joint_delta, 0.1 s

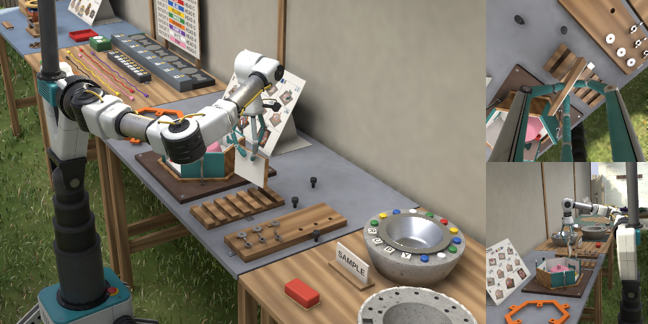R joints 107 79 -87 99 -85 105 11, 455 -425 170, 1 0 -100, -99 -16 -1, 21, tips 0 -11 200, 17 9 200, -18 9 199. Torso joints 310. Base. Camera -581 -1978 1138, 48 74 -47, 84 -55 -1

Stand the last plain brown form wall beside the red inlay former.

R527469539523533562284485t500508497i498494499m502493499 B500500500
